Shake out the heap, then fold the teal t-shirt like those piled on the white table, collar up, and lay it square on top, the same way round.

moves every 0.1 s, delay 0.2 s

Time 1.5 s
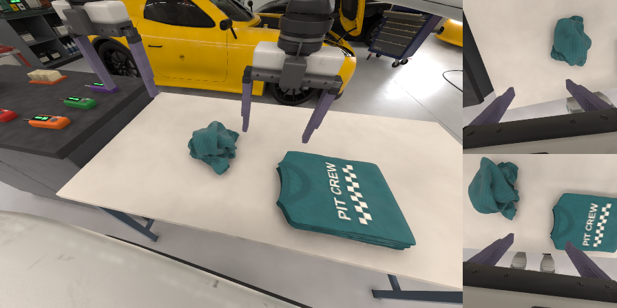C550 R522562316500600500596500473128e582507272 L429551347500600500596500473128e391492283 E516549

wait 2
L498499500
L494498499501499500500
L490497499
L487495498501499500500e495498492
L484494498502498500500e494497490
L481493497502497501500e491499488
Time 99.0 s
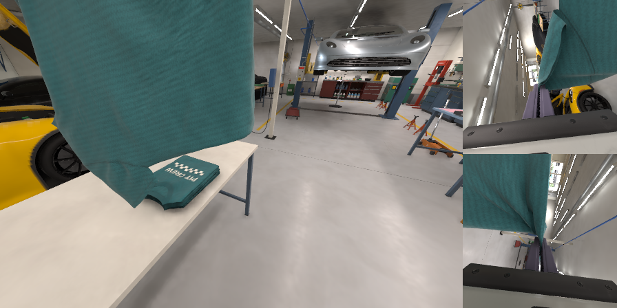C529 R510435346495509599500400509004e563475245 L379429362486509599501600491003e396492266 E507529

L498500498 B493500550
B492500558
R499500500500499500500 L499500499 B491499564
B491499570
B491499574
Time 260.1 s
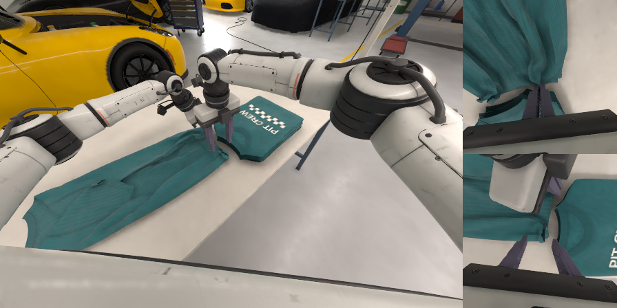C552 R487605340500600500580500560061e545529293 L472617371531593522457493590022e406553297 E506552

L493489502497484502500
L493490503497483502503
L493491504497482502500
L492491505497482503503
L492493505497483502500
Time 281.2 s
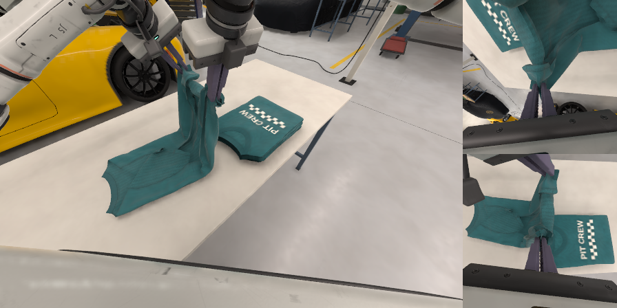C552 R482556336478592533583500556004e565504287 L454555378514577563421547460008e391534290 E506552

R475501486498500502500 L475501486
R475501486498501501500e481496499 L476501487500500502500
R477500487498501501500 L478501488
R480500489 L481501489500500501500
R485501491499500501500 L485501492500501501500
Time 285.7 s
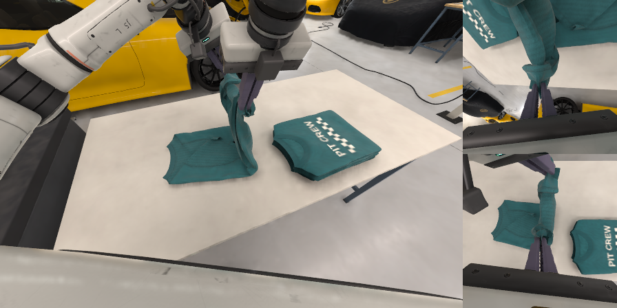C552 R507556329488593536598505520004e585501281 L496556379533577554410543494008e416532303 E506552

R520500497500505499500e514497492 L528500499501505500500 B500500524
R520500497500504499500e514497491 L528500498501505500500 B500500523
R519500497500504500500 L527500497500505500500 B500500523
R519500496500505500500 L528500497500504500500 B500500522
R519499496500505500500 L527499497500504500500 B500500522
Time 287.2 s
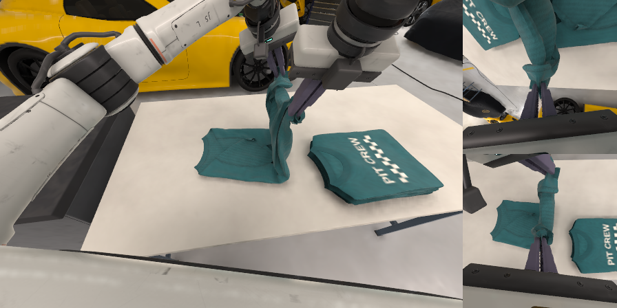C552 R535556323497593537600505496004e606502268 L537556374546577545411543515008e447529305 E506552

R510500496500503500500 L515500496500503500500 B500500511
R509500496500502500500 L514500496500503500500 B500500509
R509500497500502500500 L512500496 B500500508
R508500497500502500500 L511500497500502500500 B500500507
R506500497500502500500 L510499497 B500500506
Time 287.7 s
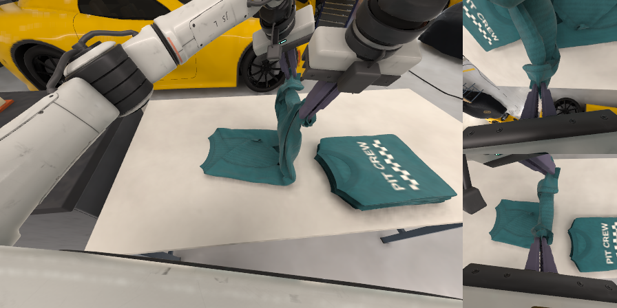C552 R541556321499593538600505491004e609503265 L545556371548577543412543520008e453528303 E506552

R505500497 L508499498500501500500 B500500505
R504500498500501500500 L506500498500501500500
R504500499500501500500 L505500498 B500500502
R503500499500501500500 L504500499500501500500
R502500499 L503500499
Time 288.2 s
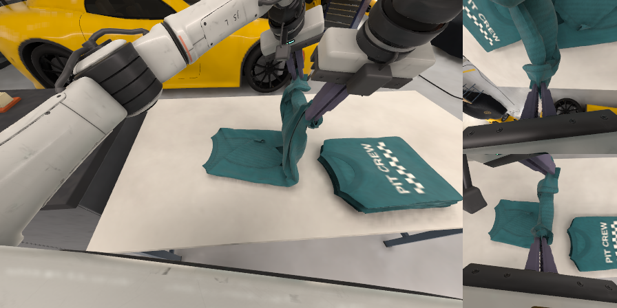C552 R544556320500593538599505489004e611504263 L550556370548577541413543522008e457527302 E506552

R502500499500501500500 L503500499
hold
hold
hold
L500500500
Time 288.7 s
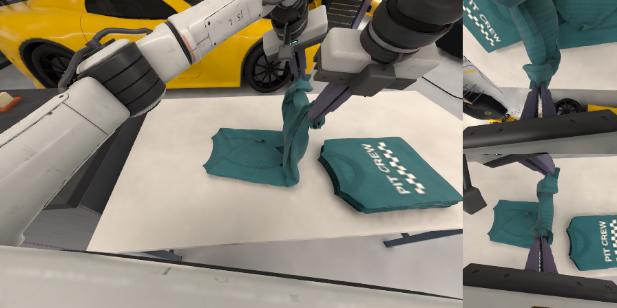C552 R545556319500593538599505488004e612504262 L551556370549577541413543523008e458527302 E506552

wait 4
Re501508504
Re501516508
Re501520510
Re500519510
R498500500e498514509 L498500500
R494501500e496508508 L495501501
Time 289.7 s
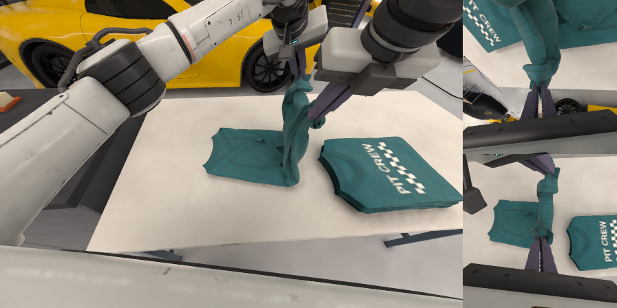C552 R545556319500593538599505488004e612511266 L551556370549577541413543523008e458527302 E506552

R490502501 L490502502
R484504501499500500500 L485504502500501499500
R480506501498500500500 L480506503499501499500
R476508502498500500500 L477508503499501499500
R476510502498500500500 L477510503499501499500
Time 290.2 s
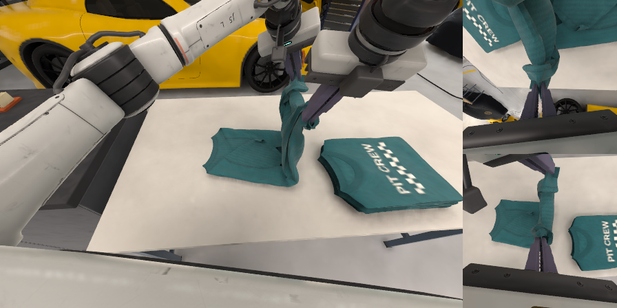C552 R539558320500593537599504488004e607513272 L546558370549577541413544523008e451529304 E506552

R477511501 L478511503499501499500
R478512501499500500500 L479513503498501499500
R479514502499500499500 L480514502498501499500
R480517502498500498500 L480517502497501500500
R481519502 L481518502497501500500
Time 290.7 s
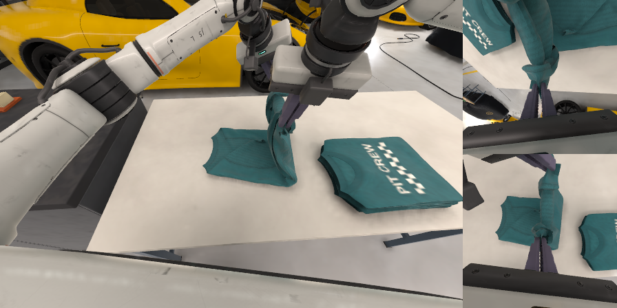C552 R527564321501594534599503487004e596514280 L534564372551577538414546523008e439536305 E506552

R482519502499500499500e482502510 L482519501497501500500
R483519501499500498500 L482520501497500500500
R482519501499500498500 L482520502497500500500
R482520502499501498500 L483519502498501499500
R483519502499501498500 L483519502498502499500
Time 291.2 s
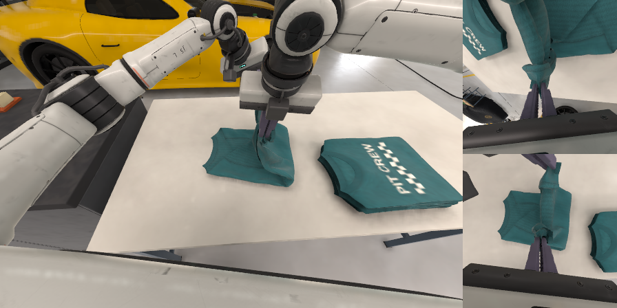C552 R517574321505595531599499487004e586516286 L523574373552579533415547521008e431542305 E506552

R483519502499500498500 L482519502497501499500
R483519502499500498500 L483519501497501498500
R483519501499500497500 L483520501497501498500
R483519501500500497500 L483520502498501499500
R484519502500501498500 L483520502498501499500
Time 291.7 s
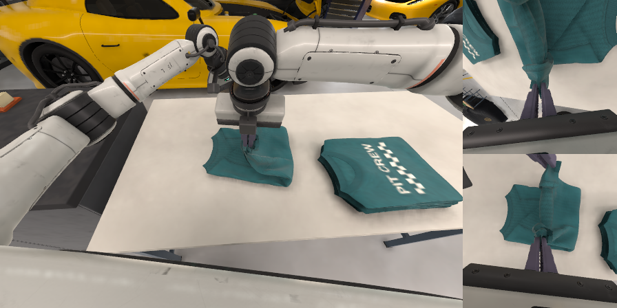C552 R507585322509595529599494486004e573520291 L514585373555579528416551521008e424548303 E506552

R484520502499501498500 L484520501497501499500
R484520501499500497500 L484520501497501499500
R485520501500500497500 L485520502497501498500
R485521502500501497500 L485521502497501498500
R485521502500501497500e475507501 L485521502497501498500
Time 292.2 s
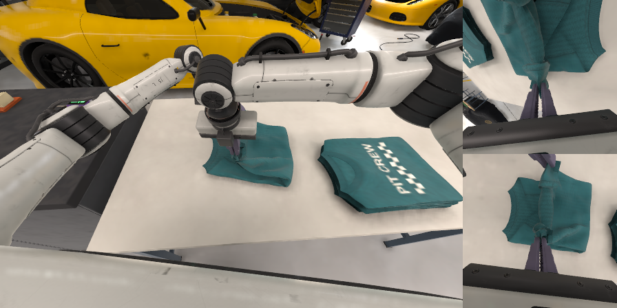C552 R498596323515595527598488486004e561526294 L505596374557579523418553520008e419554301 E506552

R485521501499500497500 L485521501497501498500
R486521501499500496500 L486522501497501498500
R487521501499500496500 L487522501497502498500
R488521502500501496500 L488521501496502498500
R489520502500501496500 L489519501496501498500
